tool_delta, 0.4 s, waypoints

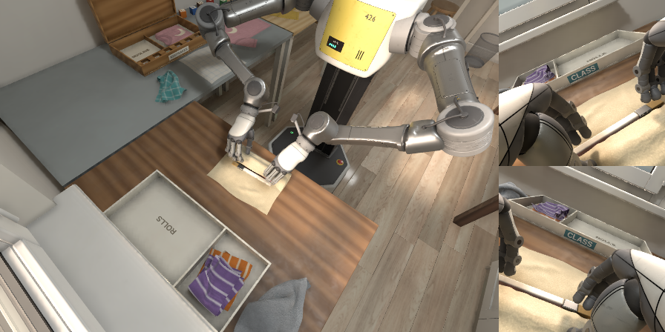R 25 733 542, 11 96 -25, -63 -13 -77, 31, tips 15 27 134, 25 74 136, 7 74 135, -11 75 132. L 125 733 470, -27 96 6, 63 13 76, 27, tips 15 -29 134, 25 -72 135, 6 -73 135, -11 -73 131. Base. Camera 774, 5 83 56, 100 -6 0

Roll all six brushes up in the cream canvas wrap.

R500507501504500501508t499497500i500503500m500503500r500503500 L500495501497500499510t499506500i500497500m500497500r500497500 B500500500
